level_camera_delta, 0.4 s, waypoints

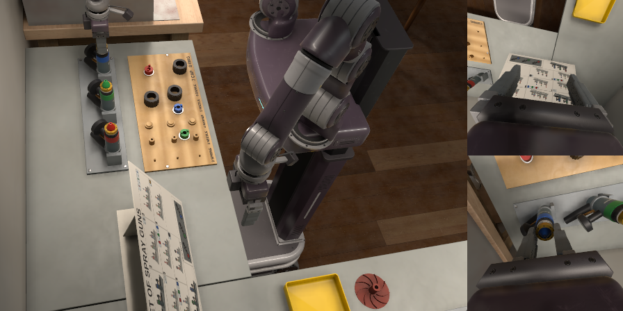R -252 1147 1156, 0 100 0, 23 0 -97, 35. L 164 957 527, 0 100 0, 23 -1 -97, 94. Base. Camera 1315, 12 82 56, 99 -15 0

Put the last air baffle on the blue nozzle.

R499507500500500500495 L500500500500500500500 B500500500
